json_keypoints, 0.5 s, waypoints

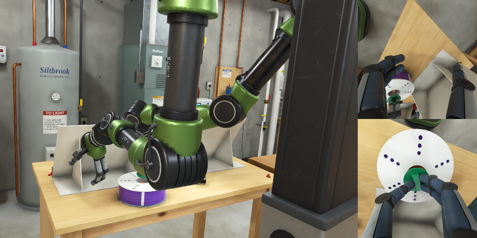R 588 -35 973, -2 7 -100, -27 96 7, 9, tips 0 -13 144, 12 11 146, -12 14 146. L 558 201 1002, 34 -2 -94, 87 39 30, 99, tips 0 82 142, 12 -34 147, -12 -34 147. Base. Camera -352 569 1379, 77 -62 -17, -62 -78 7
{"right": {"points": [589.6, -43.5, 1092.4, 591.6, -48.6, 971.6, 583.9, -21.1, 973.7], "thumb": [0.0, -13.1, 144.5], "index": [11.5, 11.5, 146.5], "middle": [-11.5, 13.8, 146.2]}, "left": {"points": [518.0, 203.3, 1115.0, 610.3, 224.6, 1020.2, 506.6, 177.9, 983.8], "thumb": [0.0, 82.4, 142.4], "index": [11.5, -33.9, 146.8], "middle": [-11.5, -34.4, 146.8]}, "base": [0.0, 0.0, 0.000]}

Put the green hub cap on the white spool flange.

{"right": {"points": [589.8, -41.1, 1076.7, 590.1, -43.4, 956.3, 586.0, -23.8, 957.6], "thumb": [0.0, 1.5, 138.0], "index": [11.5, -1.4, 141.4], "middle": [-11.5, 2.7, 141.9]}, "left": {"points": [518.0, 203.5, 1114.9, 610.4, 224.9, 1020.1, 506.5, 178.2, 983.8], "thumb": [0.0, 82.3, 142.5], "index": [11.5, -34.1, 146.7], "middle": [-11.5, -34.5, 146.8]}, "base": [0.2, -0.2, 0.000]}
